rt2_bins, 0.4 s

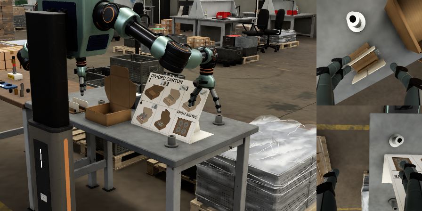R 385 -467 1028, 0 0 -100, 0 100 0, 126, tips 0 -75 146, 12 74 147, -12 74 147. L 400 406 950, 3 2 -100, -67 -74 -4, 85, tips 0 55 146, 12 -47 147, -12 -47 147. Base. Camera -1120 -1480 1548, 73 62 -28, 65 -76 1

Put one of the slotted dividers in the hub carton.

0 128 128 128 128 128 128 0 128 128 128 128 128 128 128 128 128 107 145 118 131 126 30 142 128 120 128 128 139 128 128 139 128 128 128 128
